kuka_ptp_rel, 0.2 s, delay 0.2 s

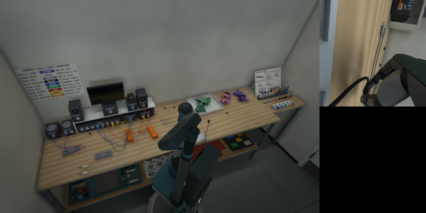R joints 56 35 141 -59 -67, 308 -415 34, -12 -81 -57, 99 -15 0, 9, tips 15 29 124, 15 60 126, 7 44 63. Torso joints 575. Base. Camera -243 586 1282, 49 -58 -66, -74 -67 3

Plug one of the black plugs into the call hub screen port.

PTP_REL {A1 -0.01, A2 -0.17, A3 0.09, A4 0.07, A5 0.00}
GRIP(0.0)
